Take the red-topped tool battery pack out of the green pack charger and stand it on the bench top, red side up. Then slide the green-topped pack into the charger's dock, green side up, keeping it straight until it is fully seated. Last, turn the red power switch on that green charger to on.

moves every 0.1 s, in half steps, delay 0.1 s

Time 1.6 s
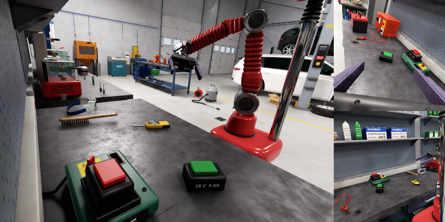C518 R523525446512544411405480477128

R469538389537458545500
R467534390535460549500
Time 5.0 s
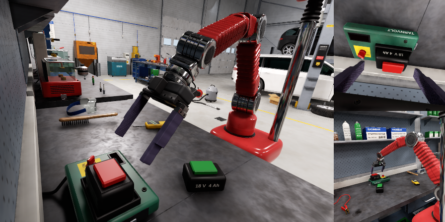C518 R482553335450578462560500420128

R479530473500498500500
R471542464500496500500
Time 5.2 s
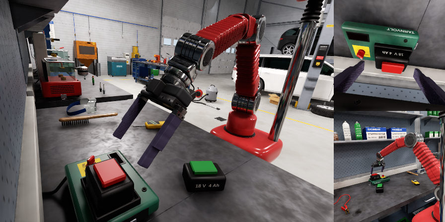C518 R480556332450578462560500420128

R465550464
R467548468
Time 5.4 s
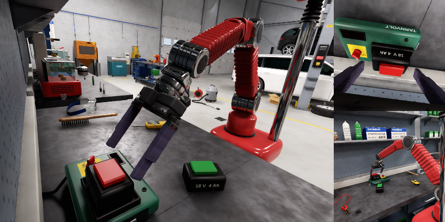C518 R476562328451578462561500421128

R472540477
R481526485499500501464
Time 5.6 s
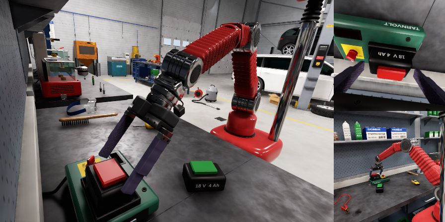C518 R473567326451578462561500421128

R488516489
R492510494
